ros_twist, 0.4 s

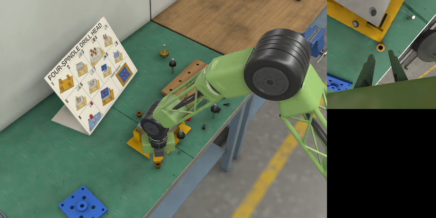R 820 62 56, 0 1 -100, -80 -60 0, 36. Base. Camera 426 695 1202, 33 -57 -75, -86 -51 0

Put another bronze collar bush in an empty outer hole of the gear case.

twist: {linear: {x: 0.002, y: 0.001, z: -0.031}, angular: {x: 0.00, y: 0.00, z: 0.00}}
gripper: {position: 0.036}
cmd_vel: {linear: {x: 0.000, y: 0.000}, angular: {z: 0.000}}
